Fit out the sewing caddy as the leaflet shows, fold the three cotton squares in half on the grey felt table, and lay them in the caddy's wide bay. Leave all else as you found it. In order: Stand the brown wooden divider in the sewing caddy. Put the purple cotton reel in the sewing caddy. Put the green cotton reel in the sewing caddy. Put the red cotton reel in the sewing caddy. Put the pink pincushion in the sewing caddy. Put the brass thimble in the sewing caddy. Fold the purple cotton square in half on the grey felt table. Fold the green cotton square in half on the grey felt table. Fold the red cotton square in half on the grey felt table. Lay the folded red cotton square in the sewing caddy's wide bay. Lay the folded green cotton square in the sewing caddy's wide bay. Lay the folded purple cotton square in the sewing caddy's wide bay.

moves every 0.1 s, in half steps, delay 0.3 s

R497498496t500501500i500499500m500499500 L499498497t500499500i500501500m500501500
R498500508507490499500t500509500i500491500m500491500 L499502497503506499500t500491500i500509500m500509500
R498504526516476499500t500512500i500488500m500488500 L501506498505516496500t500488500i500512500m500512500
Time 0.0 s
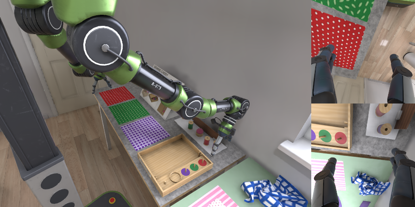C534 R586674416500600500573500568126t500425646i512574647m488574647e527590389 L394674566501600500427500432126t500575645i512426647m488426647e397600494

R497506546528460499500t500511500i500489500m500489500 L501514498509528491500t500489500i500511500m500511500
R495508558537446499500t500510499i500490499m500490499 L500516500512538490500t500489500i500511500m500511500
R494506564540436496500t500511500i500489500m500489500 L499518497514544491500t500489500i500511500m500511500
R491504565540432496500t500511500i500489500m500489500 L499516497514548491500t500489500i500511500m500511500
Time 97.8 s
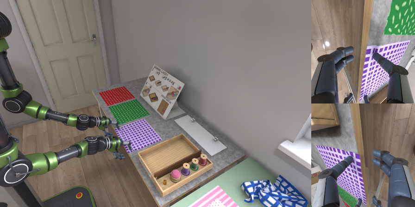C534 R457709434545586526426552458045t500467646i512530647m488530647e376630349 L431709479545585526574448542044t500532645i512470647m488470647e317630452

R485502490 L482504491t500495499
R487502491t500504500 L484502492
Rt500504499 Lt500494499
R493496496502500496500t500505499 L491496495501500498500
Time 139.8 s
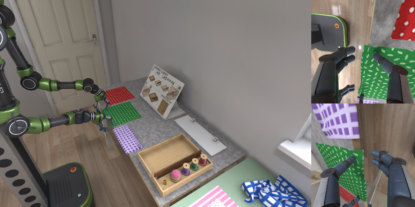C534 R419709492545585527426552457035t500474646i512526647m488526647e341629405 L396704538496600497586505551042t500533646i512474646m488474646e300630513

Lt500488499
Rt500504499 Lt500487499
Lt500487499
Lt500487498
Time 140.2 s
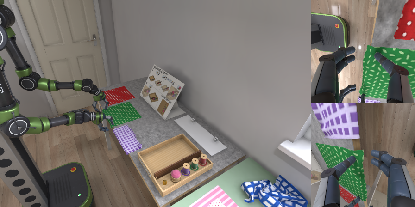C534 R419709492545585527426552457035t500474646i512526647m488526647e341629405 L395704537496600497586504551045t500536647i512474646m488474646e299630512

hold
L487516495t500490498
Lt500493499
Lt500495500
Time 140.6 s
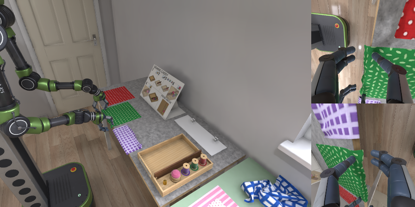C534 R419709492545585527426552457036t500473645i512526647m488526647e341629405 L395704537496600497586505550037t500528646i512474646m488474646e299630512

Rt500504500
Lt500498500
Lt500499500
Lt500500501
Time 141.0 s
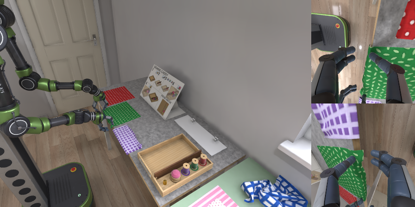C534 R419709492545585527426552457036t500473645i512526647m488526647e341629405 L394704537495600497586506550032t500523644i512474646m488474646e299630512

Rt500504499 Lt500501501
hold
Lt500502501
Lt500503501
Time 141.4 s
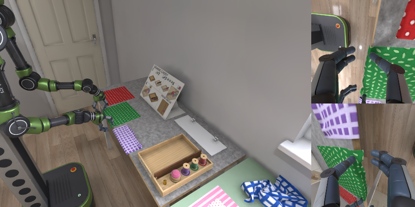C534 R419709492545585527426552457036t500473646i512526647m488526647e341629405 L394704537495600497586506550032t500523645i512474646m488474646e299630512

Rt500504500
Lt500503501
R498496499 L490506497t500504502
R498484499i500499500m500499500 L492492498t500502502
R500468500t500501500i500490500m500490500 L491478500503500499500t500492501i500508500m500509500
R502452501498500504500t500504499i500496499m500496499 L495464502508500488500t500489500i500511500m500511500
R503442504t500513496i500490497m500490497 L496454503516500474500t500493499i500511500m500511500
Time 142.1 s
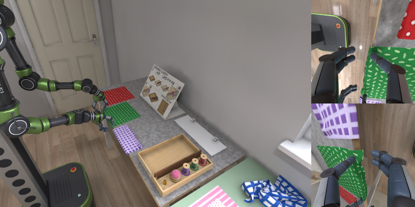C534 R419708492545585527426552457036t500473646i512526647m488526647e341629405 L394704536495600496586506550035t500526645i512474646m488474646e299630512

R503436504498500504500t500505500i500495500m500495500 L495452504525500461500t500495499i500504500m500505500
R506432505498502504500t500503501i500497501m500497501 L497452505529502452500t500498499i500499500m500500499
R508430506496502503500t500501502i500498501m500498501 L499452506531502449500t500494498i500502499m500502499
R510434507496502503500t500501500 L500454504528502449500t500499500i500503500m500501500
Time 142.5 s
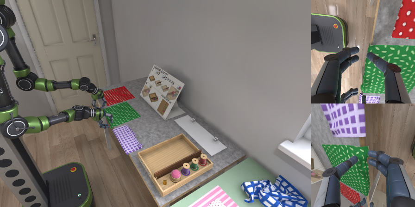C534 R420701493543586526425551457019t500482644i512518645m488518645e340629403 L393699537502600501586498550016t500517646i512484646m488484646e294630512

R508442506496500503500t500512496i500490497m500490497 L501458503526502455500t500497499i500503499m500503500
R506458505t500501500i500499500m500499500 L500468500519502467500t500493497i500506498m500506498
R504474502499500502500t500506498i500496499m500496499 Lt500502501i500499501m500499501
Rt500496502i500503501m500503501 L498492499506502489500t500499500i500501500m500501500
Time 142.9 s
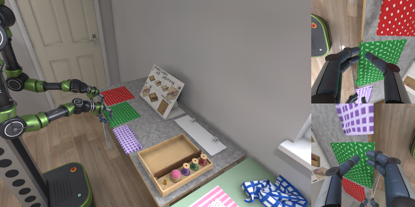C534 R421691494542587524424549457014t500484645i512515646m488515646e339629402 L394691539528594517582467547011t500514645i512485646m488486646e281630510

Ri500502501m500502501 L498498499t500505502i500498501m500497501
L498500499501500498500
Li500499501
hold
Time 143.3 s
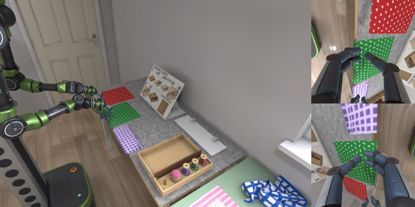C534 R422687494541588524424547456007t500487644i512512646m488512646e339629402 L394688539539589523578455544008t500512644i512487646m488487646e275629509

R498502499 L500500500
R498512499e500512500 L500510500e500512500
R498526499e500528500 L498526499e500528500
R498540499e500542500 L498540499e500542500
R498542499e500544500 L498542499e498544499
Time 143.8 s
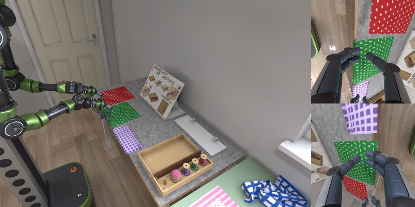C534 R422687494541588524424547456011t500485645i512513646m488513646e339629402 L394688539539589523577454544012t500515645i512486647m488486646e275629509

R498532499e500534500 L498532499e500534500
hold
L498506499
hold
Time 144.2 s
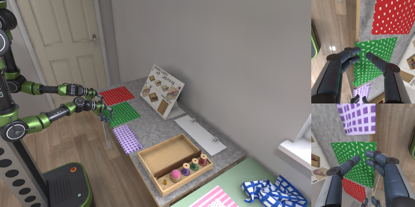C534 R422692494541588524424547456011t500485645i512513646m488513646e339634402 L394693539539589523577455544012t500515645i512486647m488486646e275634509

hold
R518500514 L520498510
R541500530 L542496524501500498500
R573498551 L574496540
R596498568 L596496554501500498500
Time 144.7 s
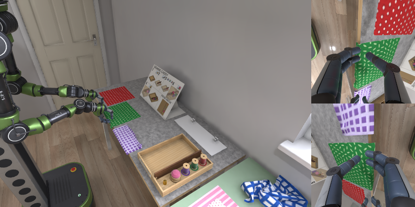C534 R422694494541588524424547456011t500485645i512513646m488513646e339636402 L394696539539589523577454544012t500515645i512486647m488486646e275636509

R612498579501500498500 L614496563501500498500
R620498585 L621494567502500496500
R620500585 L620496569
R618502581 L618498568502500496500
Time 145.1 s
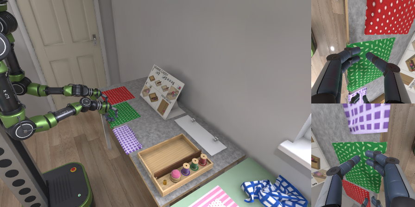C534 R431694501541588524424547456011t500485645i512513646m488513646e345638411 L403695544540589523577454544012t500515645i512486647m488486646e284637510

R611512573 L609508563
R600520563 L601518557
R580528550 L580528546
R560532536 L559532533
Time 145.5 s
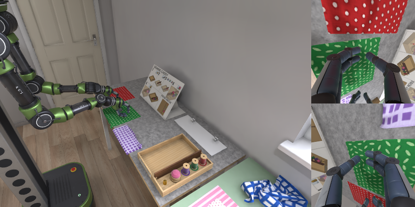C534 R450695514542588524424548456011t500485645i512513646m488513646e359636429 L423695555541588524577452543012t500515645i512486647m488486646e304637514

R534534522 L535534520
R515532510 L516532508
R504522502 L504524502
L500512500
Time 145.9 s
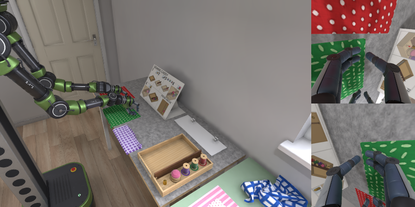C534 R465699524542588524424548456011t500485645i512513646m488513646e372630442 L438699563541588524576452543012t500515645i512486647m488486646e321633519

R504504500 L506504501
R510502503 L515502506m500500501
R518502505 L522502509m500499501
R520500506i500502501m500502501 L526502511
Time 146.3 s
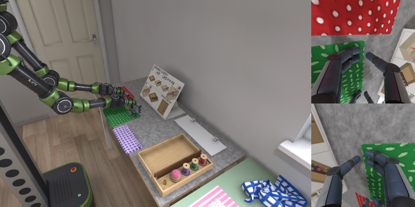C534 R467703525542588524424548456011t500485645i512513646m488513646e376628446 L440703564542588525576452543011t500515645i512487646m488486646e326631521

R520500506 L526502511i500498501
R518500505 L524502510m500498501
R518502505m500502501 L522502509i500497501m500498502
R518502505i500503501 L522502509m500497502
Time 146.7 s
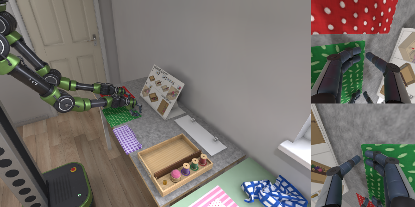C534 R469704526542588524424548456010t500485645i512513646m488513646e379626448 L443703565542588524576452543010t500515645i512487646m488487646e330629522

R518502505m500503501 L522502509
R516502504 L520502510i500497502
R512502502 L514502507i500497502m500496502
R506498501 L507498504
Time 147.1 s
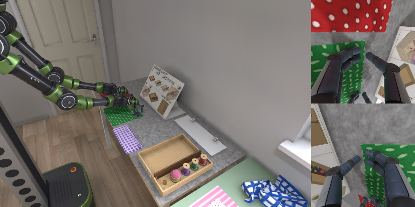C534 R472703527542588524424548456011t500485645i512513646m488513646e382624450 L447703567542588524576452543010t500515645i512487646m488488646e336626524

R501484498i500503501 L501484503i500496502m500496502
R496468495t500496500i500508501m500507501 L494468499t500504500i500492501m500491501
R475460483t500491500i500513500m500512500 L473460486t500509501i500486501m500485501
R448462466i500508500m500508500 L446462470i500492499m500491499
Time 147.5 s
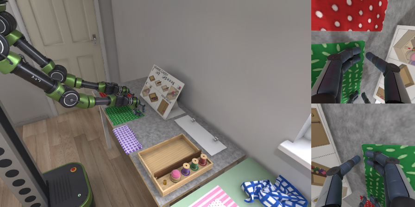C534 R474703527542588524424548456011t500485645i512513646m488513646e384622452 L450703568542588524576452543010t500515645i512487646m488487646e340624525

R413470446i500503500m500504500 L410470451i500497499m500497499
R391476432 L387476439t500502500
R378482423 L375482433
R373486418499500502500 L370486430499500502500
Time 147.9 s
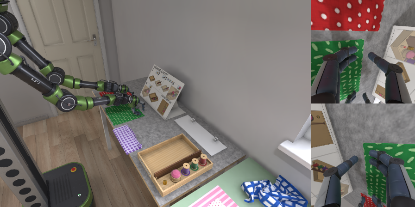C534 R472699526542588524424548457028t500478645i512524647m488523647e378627447 L448699567541588524576452544029t500522646i512476648m488476648e333628523

R372488418 L368488429
R372488418 L366488428
R373488418 L368488429
R378492423499500502500 L375492433
